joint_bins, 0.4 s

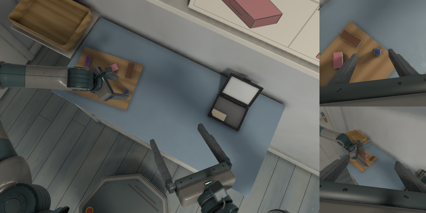R joints 74 21 -32 139 -107 89 49, 467 41 411, 39 81 -45, 85 -50 -17, 128. L joints 84 79 -96 128 -113 58 34, 530 378 62, 41 -17 -90, -37 -93 0, 88. Torso joints 655. Base. Camera 368 23 1045, 20 17 -97, 64 -77 0

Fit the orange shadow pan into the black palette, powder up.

128 128 128 128 128 128 128 255 121 165 131 112 168 112 45 176 128 128 128 128
